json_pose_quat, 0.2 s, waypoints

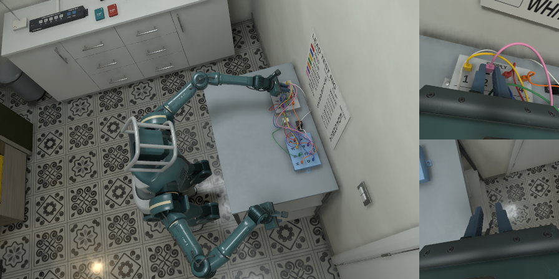R 520 -357 167, 43 1 -90, 0 -100 -1, 25. L 765 327 69, 77 -1 -64, 0 -100 1, 15. Base. Camera 405 -599 1699, -7 41 -91, 97 -19 -16
{"right": {"position": [0.520, -0.357, 0.167], "rotation": [0.007, -0.975, 0.000, -0.221], "gripper": 0.025}, "left": {"position": [0.765, 0.327, 0.069], "rotation": [0.007, 0.906, 0.002, 0.424], "gripper": 0.015}, "base": [0.000, 0.000, 0.000]}

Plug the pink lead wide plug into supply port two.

{"right": {"position": [0.521, -0.358, 0.168], "rotation": [0.006, -0.974, 0.001, -0.228]}, "left": {"position": [0.767, 0.326, 0.062], "gripper": 0.000}, "base": [0.000, -0.001, 0.000]}
